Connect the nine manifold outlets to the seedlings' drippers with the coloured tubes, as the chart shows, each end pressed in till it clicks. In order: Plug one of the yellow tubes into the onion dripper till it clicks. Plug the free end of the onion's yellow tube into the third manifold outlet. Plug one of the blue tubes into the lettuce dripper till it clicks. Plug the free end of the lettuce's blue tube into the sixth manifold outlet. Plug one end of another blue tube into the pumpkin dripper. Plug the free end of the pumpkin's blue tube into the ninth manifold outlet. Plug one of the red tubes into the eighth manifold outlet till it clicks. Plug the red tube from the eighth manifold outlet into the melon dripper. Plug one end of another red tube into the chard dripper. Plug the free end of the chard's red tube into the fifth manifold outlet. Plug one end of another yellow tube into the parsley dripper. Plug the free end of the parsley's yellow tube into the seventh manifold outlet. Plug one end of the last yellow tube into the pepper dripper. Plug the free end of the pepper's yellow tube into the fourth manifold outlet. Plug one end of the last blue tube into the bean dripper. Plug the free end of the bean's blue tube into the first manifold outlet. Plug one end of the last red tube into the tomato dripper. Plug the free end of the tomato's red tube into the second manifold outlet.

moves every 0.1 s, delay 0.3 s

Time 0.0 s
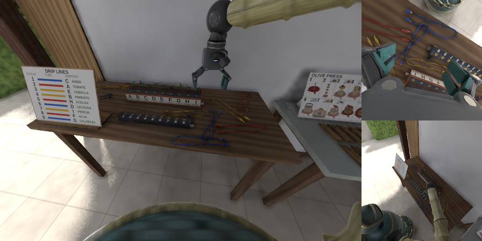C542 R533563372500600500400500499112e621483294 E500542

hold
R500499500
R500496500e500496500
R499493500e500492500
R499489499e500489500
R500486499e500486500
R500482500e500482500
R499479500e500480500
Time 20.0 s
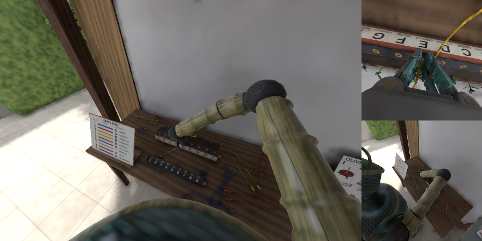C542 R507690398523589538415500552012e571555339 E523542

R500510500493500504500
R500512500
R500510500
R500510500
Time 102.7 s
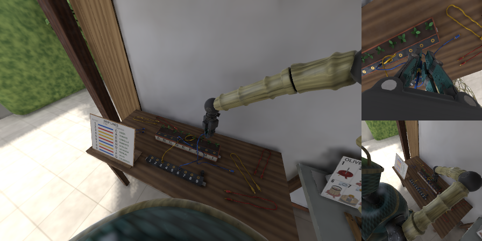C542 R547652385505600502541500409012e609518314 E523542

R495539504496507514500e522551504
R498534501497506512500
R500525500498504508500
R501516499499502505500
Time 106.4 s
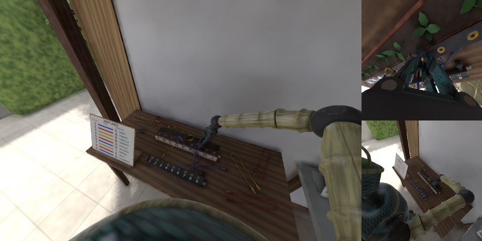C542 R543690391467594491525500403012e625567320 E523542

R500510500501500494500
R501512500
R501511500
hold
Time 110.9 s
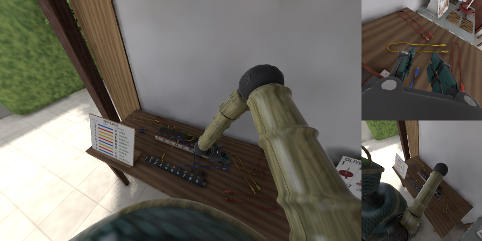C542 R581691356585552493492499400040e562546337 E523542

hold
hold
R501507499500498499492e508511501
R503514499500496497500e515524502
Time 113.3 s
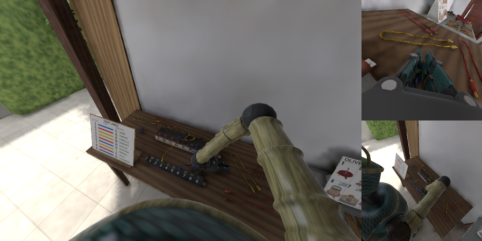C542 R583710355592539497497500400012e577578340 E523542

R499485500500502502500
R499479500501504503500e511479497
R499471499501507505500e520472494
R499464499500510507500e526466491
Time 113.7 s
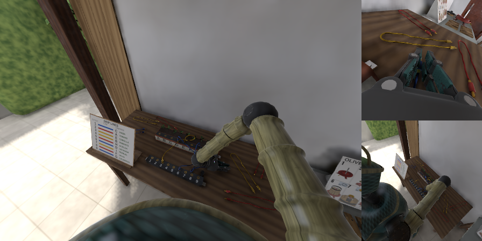C542 R583708355592540496496500400012e578577340 E523542

R498458498501513510500e532460487
R497454497502516512500e538457482
R496449497503519514500e543456477
R496446496504520514500e546457472
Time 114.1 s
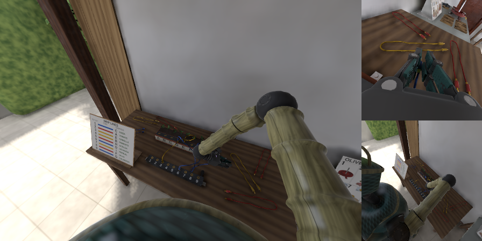C542 R582694354587548487485500401012e585564337 E523542

R496444496506521514500e546458468
R495445495507521514500e546461464
R495444495508521514500e545464461
R494446493508521513500e542467460
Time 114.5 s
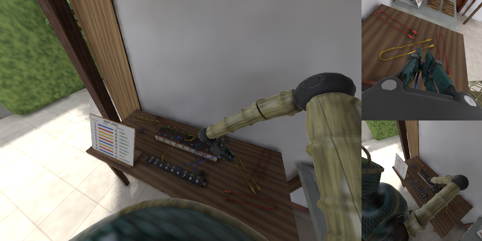C542 R580672353569565470459500409012e603545328 E523542

R489450492510521513500e536471461
R482456490511521512500e532475462
R472464487511521511500e524480468
R463473485512521510500e517484475
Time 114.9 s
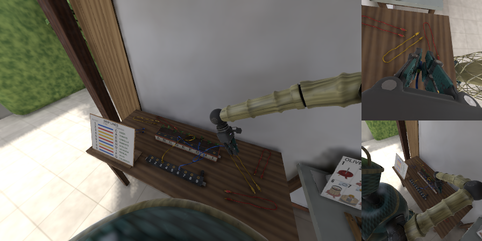C542 R577649350544582462434501425012e621529312 E523542

R456484483513521509500e510486482
R452493482514521508500e503487488
R454506483514521508500e499490493
R460518486514520507500e494494500
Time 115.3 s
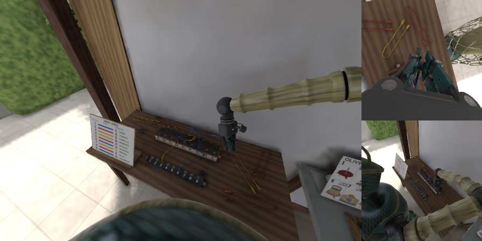C542 R564635345520593469414501449012e632519298 E523542

R468530490514519505500e489497508
R474539494514518504500e482499515
R478542495514517503500e476500520
R481540496513515501500e470500523
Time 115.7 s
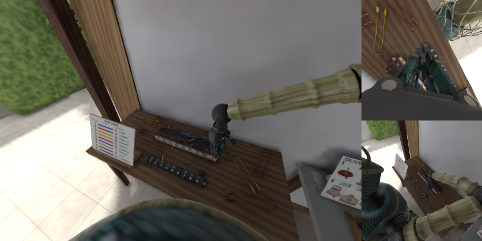C542 R546639338504599486403501477012e630514296 E523542

R482539496512514501500e466503526
R483539496511515500500e467512529
R485539496511515499500e472523531
R488540497511514499500e480536531
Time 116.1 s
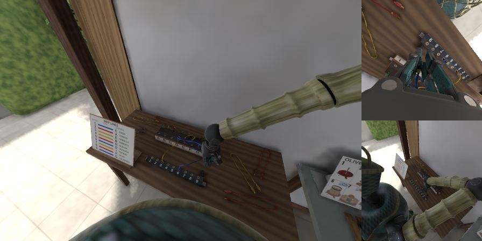C542 R537656336501600505400501501012e620514304 E523542

R491540498511514498500e486545530
R493539499511514498500
R494534499510512498500
R496527499508509498500
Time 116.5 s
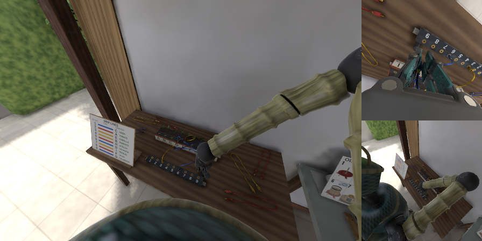C542 R532673335505598520403501522012e608523317 E523542

R498519500506506498500
R499512500503504499500
R499506499501502499500
hold
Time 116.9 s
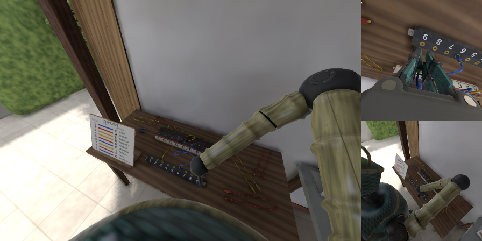C542 R530686334512594531407500537012e604542326 E523542

hold
hold
hold
hold
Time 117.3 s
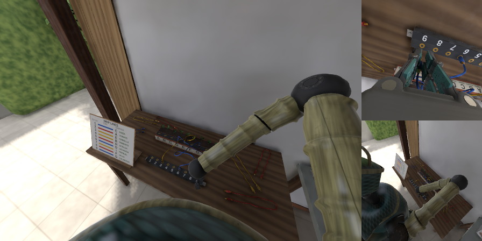C542 R530689334514593533408500540012e602546329 E523542

R500508497501500500500
R499516494502500500500
R499521493502500499500
R499522494
R499519496
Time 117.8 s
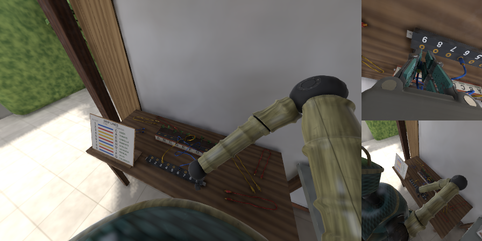C542 R530691334514593533408500540012e602548329 E523542

R499513498
R500508499
R500505500
hold
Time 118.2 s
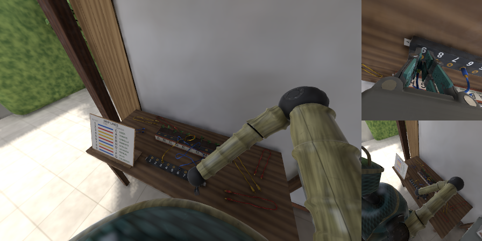C542 R529700332515593535408500540012e600557332 E523542

R500501500
hold
hold
R500502500
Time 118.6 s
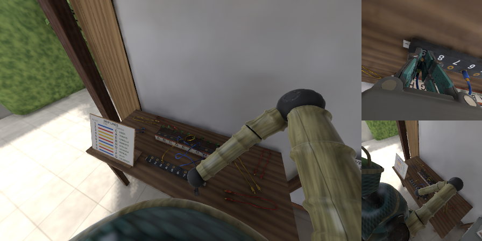C542 R529701332515592535408500540012e599560333 E523542

R500503500498500501500
R500503500495500502500
R500503500492500503500
R500503499490500505500
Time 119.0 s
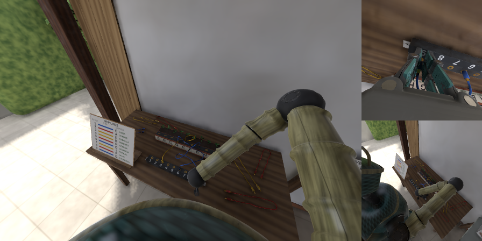C542 R529701332515593535408500540012e600560333 E523542

R500505499489500505500
R500508499492500504500
R500510500495500502500
R499509500
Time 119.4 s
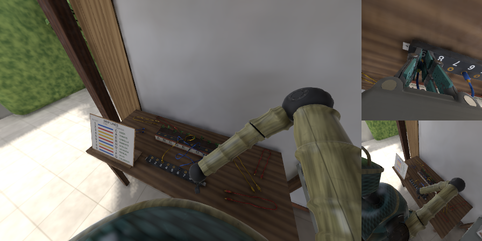C542 R529702332511596525408500540012e602558331 E523542

hold
hold
R500502500
R500499500
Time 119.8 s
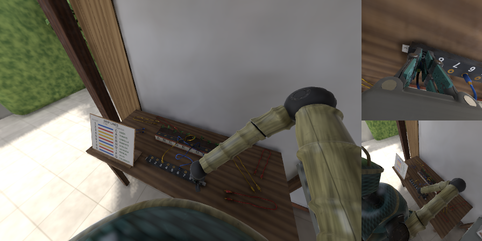C542 R529703332509598520408500540012e603557331 E523542

R500498500
hold
hold
R499498500500500500512
